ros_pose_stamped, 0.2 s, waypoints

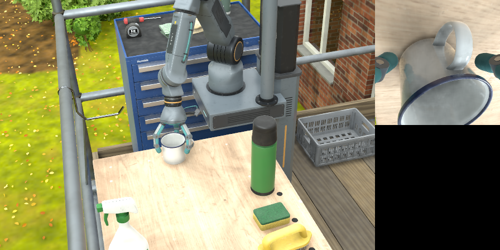R 363 377 47, 12 32 -94, 33 88 34, 95, tips 0 -57 147, 47 27 147, -47 27 147. Camera 588 1785 1120, -16 -81 -57, -97 23 -6
pose: {position: {x: 0.3626, y: 0.3773, z: 0.0470}, orientation: {x: 0.173, y: 0.969, z: 0.171, w: 0.030}}
gripper: {position: 0.0950}
thumb: {thumb_x: 0.0000, thumb_y: -0.0573, thumb_z: 0.1467}
index: {index_x: 0.0475, index_y: 0.0274, index_z: 0.1469}
middle: {middle_x: -0.0471, middle_y: 0.0271, middle_z: 0.1469}

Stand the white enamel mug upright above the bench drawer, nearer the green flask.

pose: {position: {x: 0.3627, y: 0.3774, z: 0.0473}, orientation: {x: 0.174, y: 0.969, z: 0.171, w: 0.030}}
gripper: {position: 0.0798}
thumb: {thumb_x: 0.0000, thumb_y: -0.0472, thumb_z: 0.1467}
index: {index_x: 0.0375, index_y: 0.0214, index_z: 0.1469}
middle: {middle_x: -0.0371, middle_y: 0.0211, middle_z: 0.1470}
